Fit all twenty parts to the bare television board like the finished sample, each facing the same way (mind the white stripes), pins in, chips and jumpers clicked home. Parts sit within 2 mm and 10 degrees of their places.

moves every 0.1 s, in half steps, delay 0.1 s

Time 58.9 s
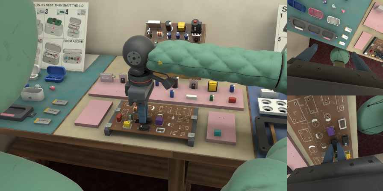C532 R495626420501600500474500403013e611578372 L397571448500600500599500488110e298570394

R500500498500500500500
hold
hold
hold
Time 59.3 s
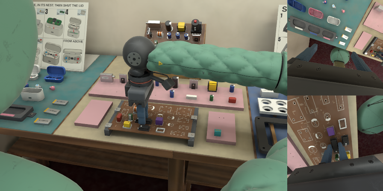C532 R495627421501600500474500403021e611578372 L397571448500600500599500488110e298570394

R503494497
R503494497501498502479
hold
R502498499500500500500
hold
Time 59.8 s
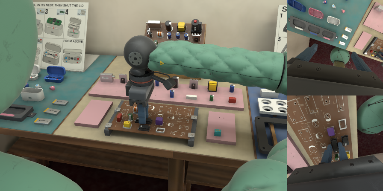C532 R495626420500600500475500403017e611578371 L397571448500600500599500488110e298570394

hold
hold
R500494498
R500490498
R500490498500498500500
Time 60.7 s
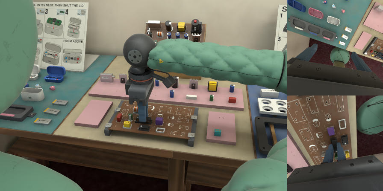C532 R495625420500600500476500403013e611578372 L397571448500600500599500488110e298570394

R500504498
R500506498
R500508498
R500506498
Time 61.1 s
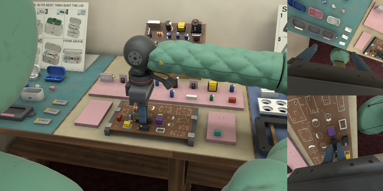C532 R495626420500600500476500403013e611579372 L397571448500600500599500488110e298570394

R500506498
hold
hold
R500502498
R500498498e499498504
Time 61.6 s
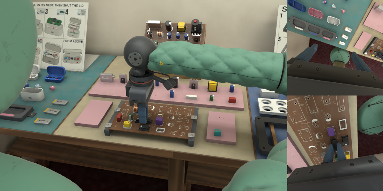C532 R495626420500600500476500403013e611579371 L397571448500600500599500488110e298570394

R500496498 Le503496503
R500494498
hold
hold
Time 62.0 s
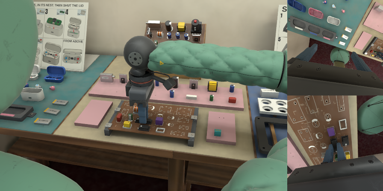C532 R495626420500600500476500403013e611577371 L397571448500600500599500488110e297569394

hold
R500494498502500500514
R500494498502500500508
R500494498500500500500
hold
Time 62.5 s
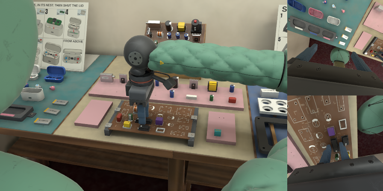C532 R495626420500600501476501403026e611577371 L397571448500600500599500488110e297569393

hold
hold
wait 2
R504486501
R510476511500500500509
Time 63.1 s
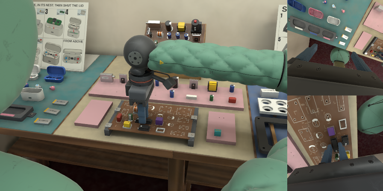C532 R495626420500600501476500403021e611577371 L397571448500600500599500488110e297569393

R523474532
R540482557
R553490579
R562496593
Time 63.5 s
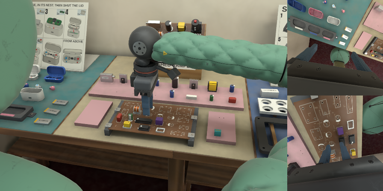C532 R500621428500600500476500403030e612576370 L397571448500600500599500488110e297569394

R566500600
R565502598e489502512
R557502586
R546500567
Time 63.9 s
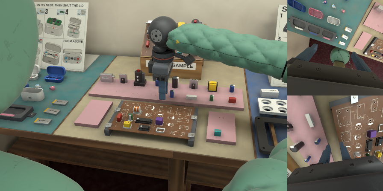C532 R514622450500600500476500403030e612576370 L397571448500600500599500488110e297569393

R527502540
R512500517
hold
R502498499500502500500
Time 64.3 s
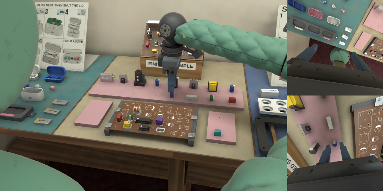C532 R520622460500600500476500403030e611576372 L397571448500600500599500488110e297569393

hold
hold
R500504498e492500508 Le505496505
R500510498
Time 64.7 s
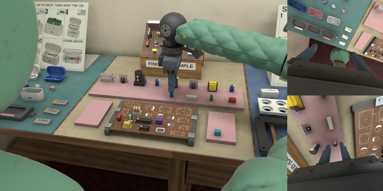C532 R521623460500600500475500403030e611576372 L397571448500600500599500488110e297569393

R500516498
R500520498
R500512500
R500506498
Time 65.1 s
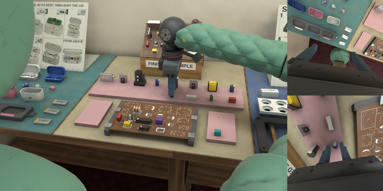C532 R521626460500600500475500403030e611577372 L397571448500600500599500488110e297568393

hold
R501498496
R500498498500500500470
hold
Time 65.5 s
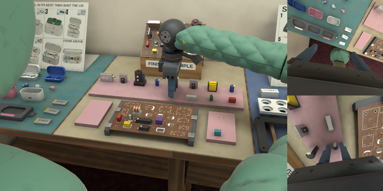C532 R520628460500600500475500403030e611578371 L397571448500600500599500488110e297568393

hold
hold
hold
hold
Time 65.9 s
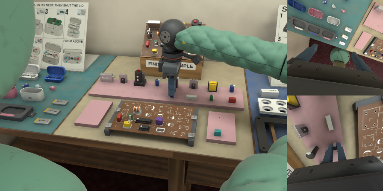C532 R520628460500600500475500403014e611578372 L397571448500600500599500488110e297568393

R500490498
R501480494
R499470479
R495466460
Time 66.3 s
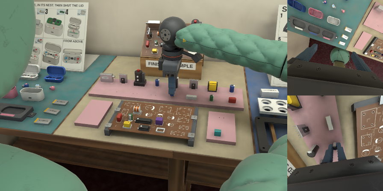C532 R520625459500600500475500403014e611577371 L397571448500600500599500488110e297568393

R491464436
R490470413500500500500
R489484401e524496469
R488496398e524500469
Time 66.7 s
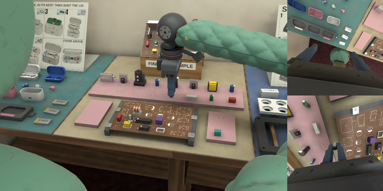C532 R518619444500600501475501403014e616575366 L397571448500600500599500488110e297568393

R489504409e521506472
R492510424
R493512453
R497510477
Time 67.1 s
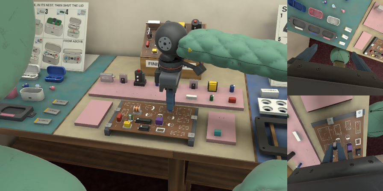C532 R516620426500600500475500403014e622574358 L397571448500600500599500488110e297568393

R498504489
hold
R500498498
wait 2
R500500498
